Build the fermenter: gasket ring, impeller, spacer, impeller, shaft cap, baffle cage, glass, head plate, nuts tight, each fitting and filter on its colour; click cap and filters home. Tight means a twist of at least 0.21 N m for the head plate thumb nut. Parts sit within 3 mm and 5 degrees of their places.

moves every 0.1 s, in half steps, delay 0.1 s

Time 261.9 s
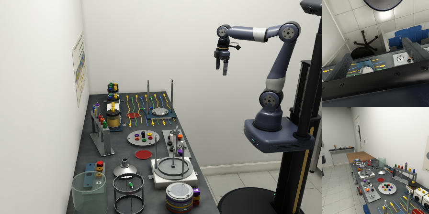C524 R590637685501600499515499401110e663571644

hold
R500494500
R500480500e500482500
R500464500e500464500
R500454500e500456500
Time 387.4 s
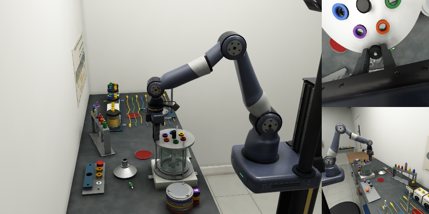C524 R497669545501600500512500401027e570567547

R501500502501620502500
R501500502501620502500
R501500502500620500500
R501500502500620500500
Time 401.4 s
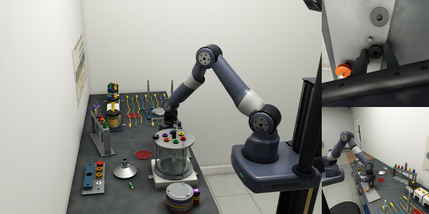C524 R516717614500600500414500448033e556588586

hold
R502500499500500500493
hold
hold
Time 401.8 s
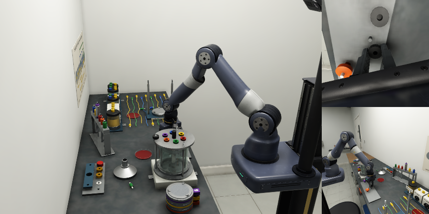C524 R516717614500600500414500448026e556588586

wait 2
R500484500
R500466500500496500500
R502444499501478502500
R504428494500458500500
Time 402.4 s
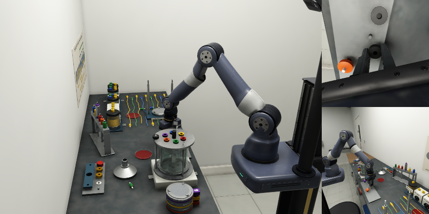C524 R515712614500600500416500446026e557586585

R504418488500436500500
R504418482502420499500
R505420473502414499500
R505422466499414498500
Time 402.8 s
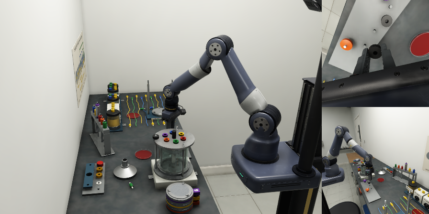C524 R516693610500600500461500408026e567574577

R506428458499414498500
R508432451500412500500
R508436444500412500500
R509440442502414499500
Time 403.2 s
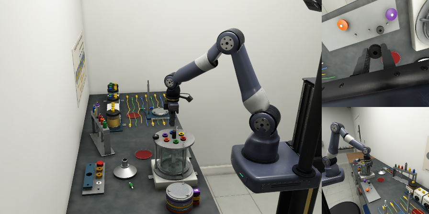C524 R517678600500600500525500403026e576566568

R510446437501414497500
R508448433499412498500
R510452431499412498500
R511456428500412500500
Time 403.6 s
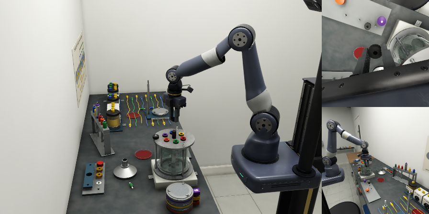C524 R519668588500600500573500432026e583563561

R510460426500414500500
R511464424500414500500
R509468425500412500500
R511472424499414498500
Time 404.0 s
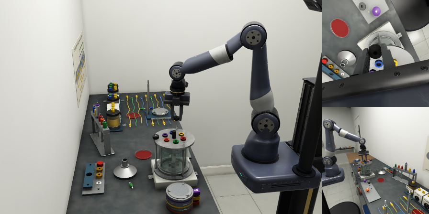C524 R521659571500600501599500490026e592559554

R510474420497414499500
R510478420498414501500
R510482420500414500500
R511486418500414500500
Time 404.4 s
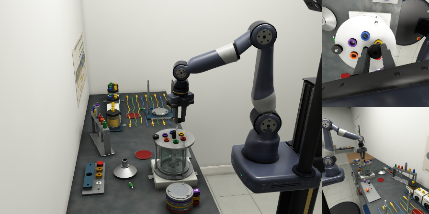C524 R523654554500600501585500552026e598558549

R511494418500412500500
R512502419500412500500
R510518426499416498500
R507532440497424499500
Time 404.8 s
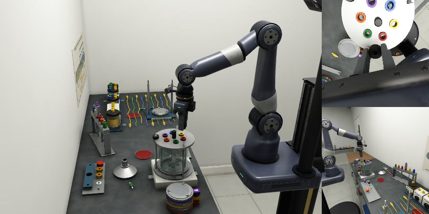C524 R525654536500600501535499594026e601557546

R503538465498452501500
R502534489498480501500
R503520501
hold
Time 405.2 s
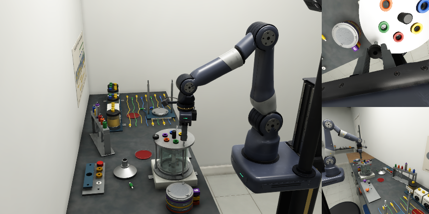C524 R526661530500600500505500600026e597558544

R501500502500500500500
hold
hold
hold
R501500502
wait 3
R501508504
R501518504
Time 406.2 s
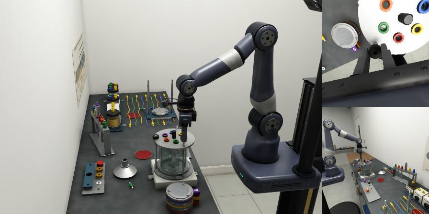C524 R525662530500600500505500600026e596558544

R501522504
R501522502
R501520502502500499500
R501516502502508499500
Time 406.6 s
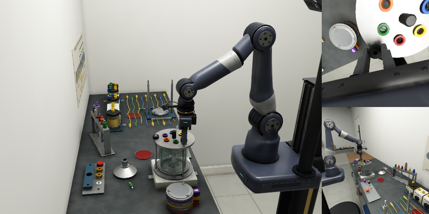C524 R526666530500600500505500600025e594558544

R501510502500548500500
R501504502500594500500
R499502503501616502500
R499502503501620502500
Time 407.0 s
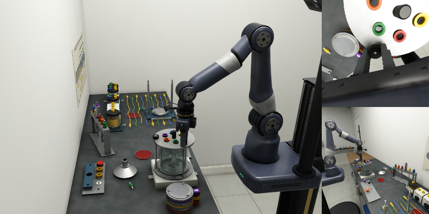C524 R526668530501600501539499592025e592559543

R499502503501620502500
R499502504501620502500
R499502504499620503500
R499502504501620502500
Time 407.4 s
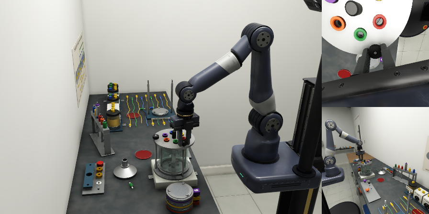C524 R526668530501600501596499527025e592559543

R501502504501620502500
R501502504501622502500
R501502504501620502500
R501502504501620502500
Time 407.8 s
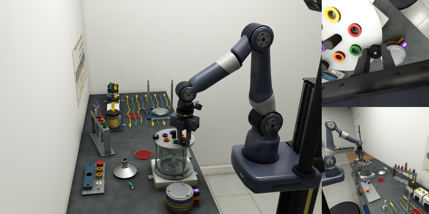C524 R526668530501600500582500442025e592559543

R501500504501620502500
R501500504501622502500
R501500504501622502500
R501500504500622500500
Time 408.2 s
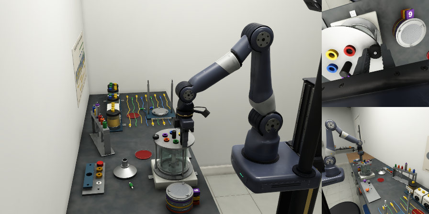C524 R526668530501600500507500400025e592559544

R501500502500620500500
R501500502501622502500
R501500502501622502500
R501500502501618502500
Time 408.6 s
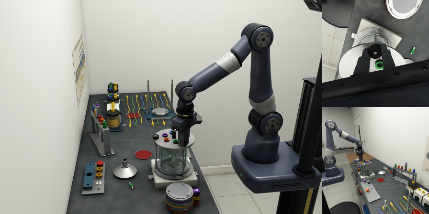C524 R526668530501600501426501432025e592559543

R501500502501618502500
R501500502501620502500
R501500502501620502500
R501500502501620502500
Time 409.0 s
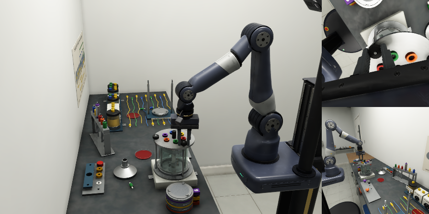C524 R526668530501600500401501514025e592559543

R501500502501620502500
R501500502501610502500
R501500502501572502500
hold
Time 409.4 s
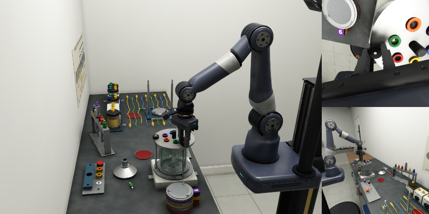C524 R526668530501600500453501588025e592559544

hold
hold
R499500503501500502510
hold
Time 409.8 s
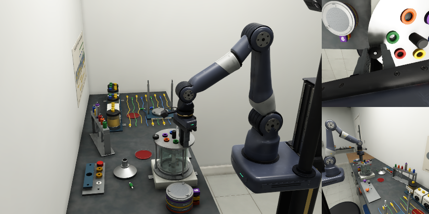C524 R526668530501600500457500590025e592559544

hold
hold
R503498501500472500500
R503498501500426500500
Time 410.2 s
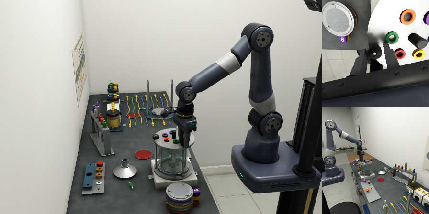C524 R526668530500600500455500589035e592559544

R500500500500392500500
R500500500502382499500
R501500502502380499500
R501498502500380500500
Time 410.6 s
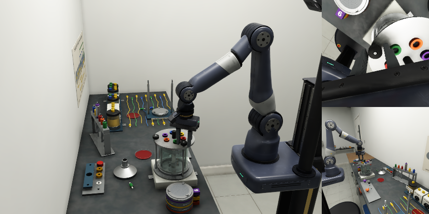C524 R526668530500600501405500532035e592559543

R501498502499380498500
R501500502500380500500
R501500502500380500500
R501500502500380500500
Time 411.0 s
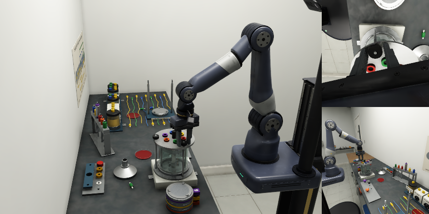C524 R526668530500600500416500445035e592559544

R500500500502380499500
R500500500502380499500
R500498500499380498500
R501498502499380498500
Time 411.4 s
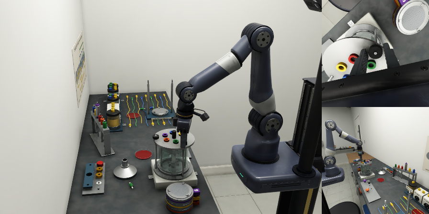C524 R526668530500600501490501401035e592559543

R501500502500380500500
R503500501500380500500
R503500501502380499500
R501500502502380499500
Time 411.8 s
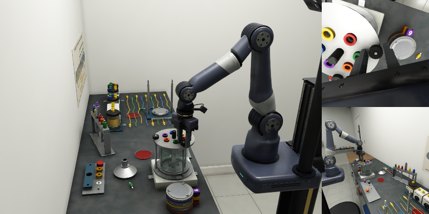C524 R526668530501600501579500439035e592559544

R500500500500382500500
R501498502500380500500
R501498502500380500500
R501500502500380500500
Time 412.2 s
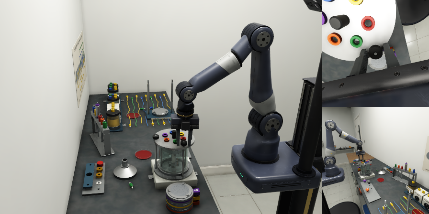C524 R526668530500600501599499512035e592559544

R501500502500406500493
R501500502500454500500
R500498500500488500493
R502498499500500500493
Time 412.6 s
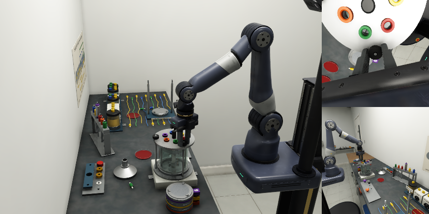C524 R525668530500600500579500562027e592559544

hold
hold
R503498501500528500493
R503498501500574500504
R503498501500608500500
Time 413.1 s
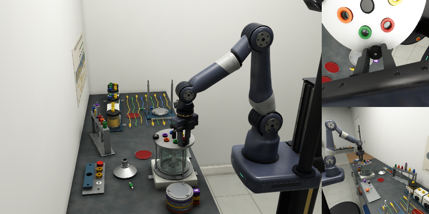C524 R525668530500600500587500549026e592559544

R502498499500618500500
R500498500500620500500
R500498500498620501500
R500498500498620501500
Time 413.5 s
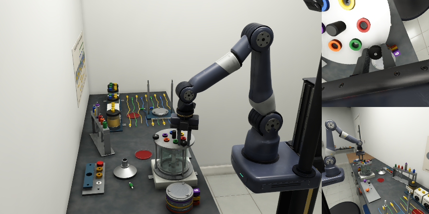C524 R526669530501600501593500464026e592559544

R500498500500620500500
R498498501501620502500
R498498501499620503500
R498498501499620503500
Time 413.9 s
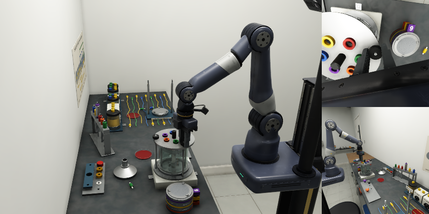C524 R526669530501600501541500409026e592559543

R499498503501620502500
R499498503501622502500
R497498503501622502500
R497498503501620502500
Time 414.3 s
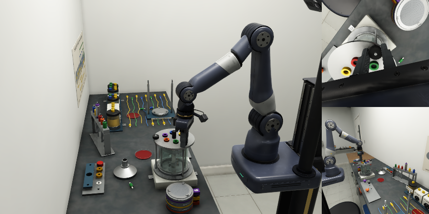C524 R526669530501600501454501411026e592559543

R499498504501618502500
R499498504501620502500
R499498504501622502500
R499498504501620502500
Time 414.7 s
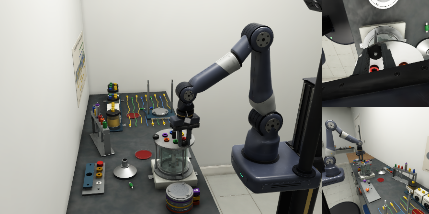C524 R526669530501600501402501480026e592559543

R499498504501620502500
R501498504500620500500
R501498504500620500500
R501498504501594502500
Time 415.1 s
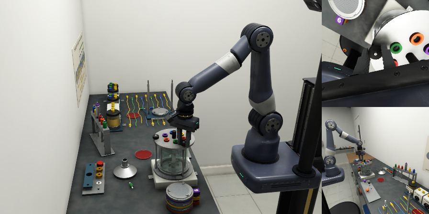C524 R525669530501600501431500573026e592559543

R501498504501546502500
hold
hold
R501498504500500500510
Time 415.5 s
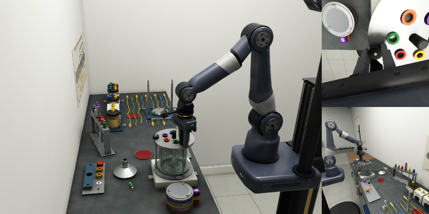C524 R525669530501600501457500590026e592559543

R501498504500500500509
hold
hold
R503500501500490500500
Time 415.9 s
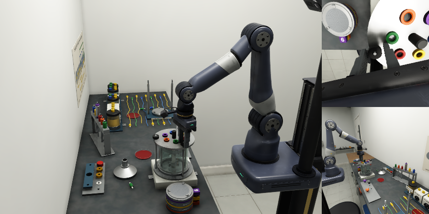C524 R525668530501600500458500591035e592559544

R503500501500450500500
R501500502500406500500
R500498500500384500500
R500498500500378500500
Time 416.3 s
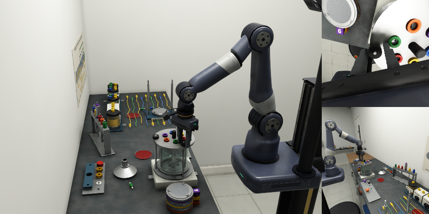C524 R526669530501600500429500570035e592559544

R501500502500380500500
R501500502502382499500
R501500502502380499500
R500498500500378500500
